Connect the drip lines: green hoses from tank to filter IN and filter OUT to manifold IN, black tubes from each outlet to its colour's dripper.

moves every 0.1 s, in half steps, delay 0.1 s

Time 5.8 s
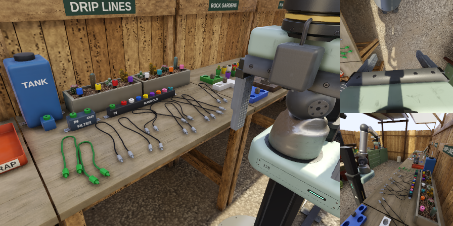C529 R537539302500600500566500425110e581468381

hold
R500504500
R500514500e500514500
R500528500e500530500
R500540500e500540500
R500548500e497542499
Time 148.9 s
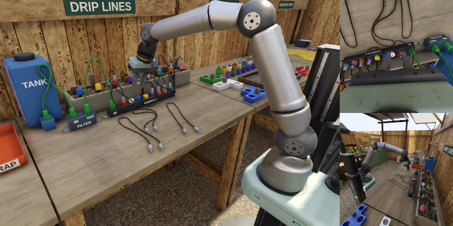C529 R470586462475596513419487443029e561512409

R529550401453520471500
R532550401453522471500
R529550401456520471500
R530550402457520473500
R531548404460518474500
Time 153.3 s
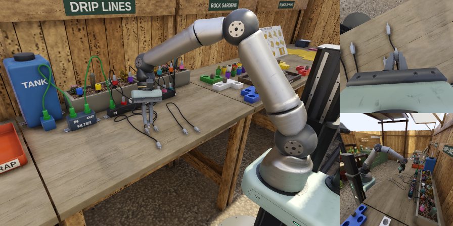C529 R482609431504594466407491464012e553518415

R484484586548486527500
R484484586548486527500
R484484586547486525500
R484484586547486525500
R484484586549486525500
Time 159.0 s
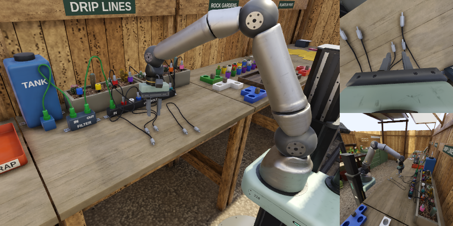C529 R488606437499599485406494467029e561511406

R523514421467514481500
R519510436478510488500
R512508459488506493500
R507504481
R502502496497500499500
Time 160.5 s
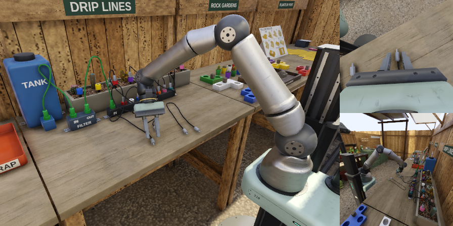C529 R488618416517580442404500471029e548522416

R499522498498500501471
hold
R500502500500500500500
hold
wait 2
R495478503503500501500
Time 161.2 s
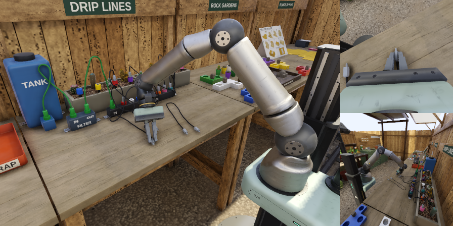C529 R488622415518579441404500470012e545525417

R487454509504498502500
R466438524511494510500
R440434540520490516500
R427438549531486523500
R420444553537484529500
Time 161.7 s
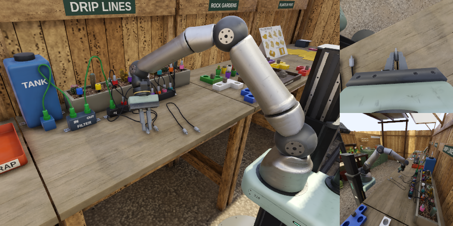C529 R481609421515585449406496466012e546523415

R418444554539482532500
R418446554540480534500
R418444554542480533500
R417444555542480533500
R416446554543480534500
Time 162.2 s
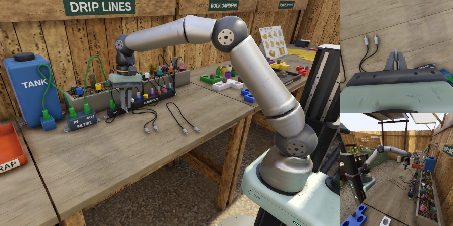C529 R459594435494599484416486447012e544522410

R417446555543482534500
R417448555542482533500
R415452556542480533500
R411462557541480535500
R407474559541480535500
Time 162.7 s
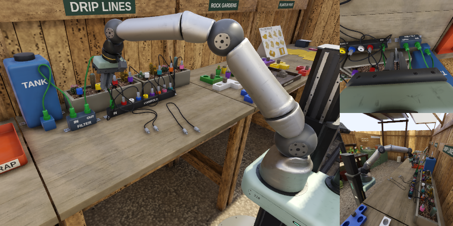C529 R436579450464592518432488427012e541524407

R404496561539482532500
R404510558537484529500
R411524554528486522500
R420532546520490516500
R443530537
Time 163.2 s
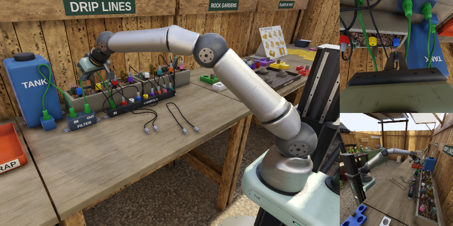C529 R410578466438569537447498415012e531535410

R465522523
R485510510501500502500
R495506503
hold
hold
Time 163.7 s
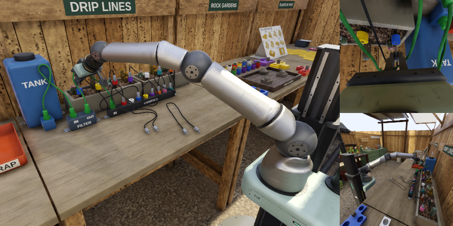C529 R402583471435565539449500414012e524547414

R499508498499500503500
R499516498
R499518498
R499518498
R502532499499500498500
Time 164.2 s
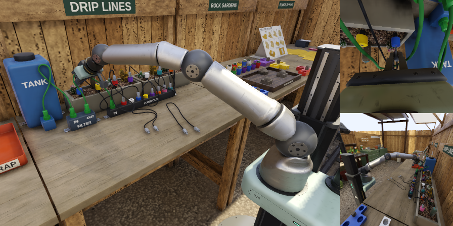C529 R401585471434564539449499414012e524546414

R502546499498500497500
R502556499496500490500
R502562499495500489500
R503560501
R503556501
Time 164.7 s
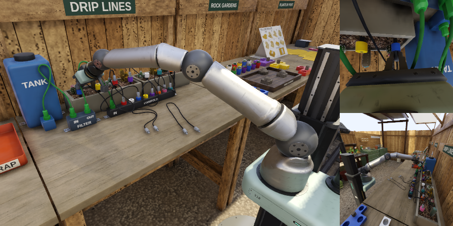C529 R402589471433563539449499414012e524546413

hold
hold
R500526500496500490500
R498502501498500494500
R498496501498500497500
R498494501
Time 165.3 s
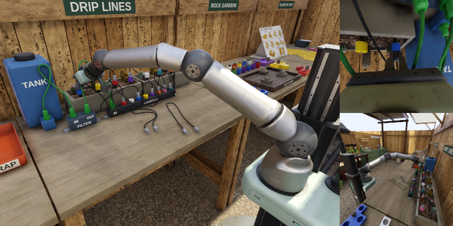C529 R402589471433563540449500414012e524546413

hold
hold
R498494501501500502514
hold
R500498500
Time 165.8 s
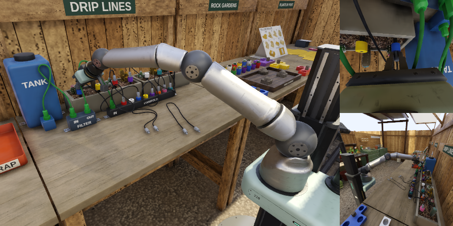C529 R401589471434564539449500414025e524547413

hold
R508494495
R524482485e525460494
R545470474496502498503
R566470463490504492500
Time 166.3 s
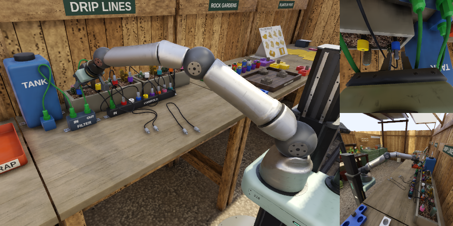C529 R404587469434564539449500414026e527542413

R577474453483506485500
R582480450475510476500
R586490452468514468500
R587500454463516464500
R589512465462516463500
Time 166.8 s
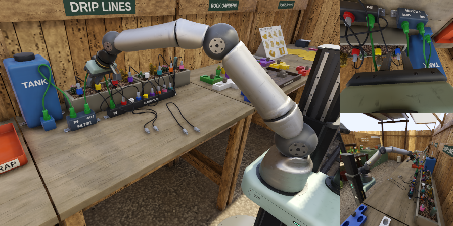C529 R424580457448580531442494419029e539526407

R590524471461516461500
R590534478461516461500
R586544486461516461500
R585552491461516461500
R586554493460516464500
